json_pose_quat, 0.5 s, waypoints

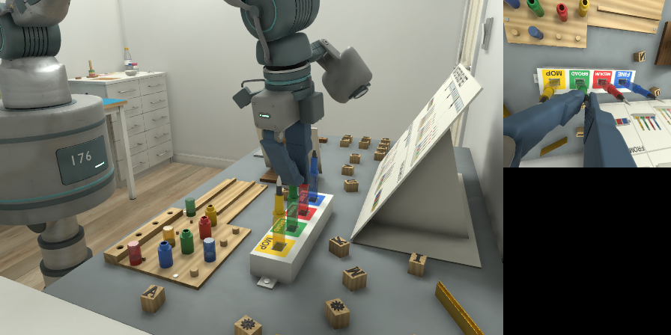R 751 -102 127, 5 18 -98, 24 95 19, 7. Base. Camera 915 -613 336, -40 85 -34, 91 42 -2
{"arm": {"position": [0.751, -0.102, 0.127], "rotation": [0.014, 0.123, 0.988, 0.095], "gripper": 0.007}, "base": [0.000, 0.000, 0.000]}

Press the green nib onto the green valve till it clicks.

{"arm": {"position": [0.750, -0.101, 0.126], "rotation": [0.015, 0.123, 0.988, 0.095], "gripper": 0.028}}
